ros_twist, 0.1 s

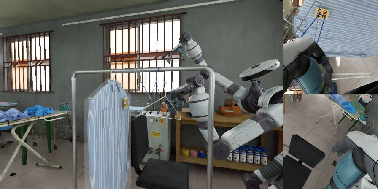R 745 -214 1532, -13 0 -99, 99 0 -13, 119, tips 21 -14 152, 30 130 154, 6 130 155. L 738 440 1137, 3 70 -71, -99 -8 -12, 0, tips 20 -50 133, 28 -65 136, 9 -54 87. Camera 710 1269 1247, 25 -97 -4, -97 -25 1

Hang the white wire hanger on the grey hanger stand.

right_twist: {linear: {x: 0.000, y: -0.001, z: 0.000}, angular: {x: 0.00, y: 0.00, z: 0.00}}
right_gripper: {position: 0.119}
right_thumb: {thumb_x: 0.000, thumb_y: 0.000, thumb_z: 0.000}
right_index: {index_x: 0.000, index_y: 0.000, index_z: 0.000}
right_middle: {middle_x: 0.000, middle_y: 0.000, middle_z: 0.000}
left_twist: {linear: {x: -0.031, y: 0.127, z: 0.055}, angular: {x: 0.00, y: -0.26, z: -0.08}}
left_gripper: {position: 0.000}
left_thumb: {thumb_x: 0.000, thumb_y: 0.000, thumb_z: 0.000}
left_index: {index_x: 0.000, index_y: 0.000, index_z: 0.000}
left_middle: {middle_x: 0.000, middle_y: 0.000, middle_z: 0.000}
